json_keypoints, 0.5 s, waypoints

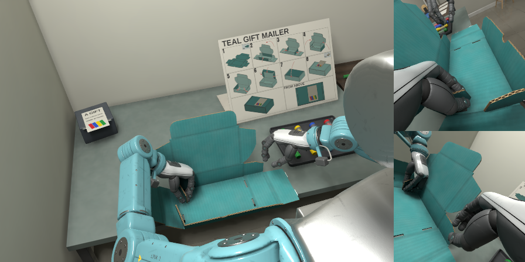R 482 -10 935, 10 40 -91, 80 51 31, 14, tips 15 33 123, 21 60 124, 4 63 124. L 484 251 868, -25 0 -97, -30 95 8, 0, tips 17 -38 125, 22 -51 125, 4 -51 123. Base. Camera -122 323 1666, 73 -15 -67, -27 -96 -7
{"right": {"points": [469.2, -57.2, 1044.2, 468.1, -18.3, 929.5, 495.1, -1.3, 939.9], "thumb": [15.4, 33.1, 123.3], "index": [20.9, 60.4, 124.4], "middle": [4.0, 62.7, 124.4]}, "left": {"points": [514.0, 250.8, 984.2, 481.5, 260.9, 868.7, 487.4, 241.9, 867.0], "thumb": [16.7, -38.5, 124.6], "index": [22.0, -50.5, 125.1], "middle": [4.1, -51.3, 123.1]}, "base": [0.0, 0.0, 0.000]}

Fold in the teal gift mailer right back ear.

{"right": {"points": [488.6, -58.1, 992.5, 499.7, -9.3, 881.8, 531.9, 3.7, 897.2], "thumb": [15.4, 30.3, 123.8], "index": [20.9, 63.0, 125.0], "middle": [4.0, 63.3, 126.0]}, "left": {"points": [517.2, 251.4, 968.6, 480.8, 263.4, 854.4, 487.0, 243.8, 852.3], "thumb": [17.2, -58.1, 117.4], "index": [20.3, -39.1, 120.7], "middle": [4.0, -48.0, 122.9]}, "base": [0.0, -0.1, 0.000]}
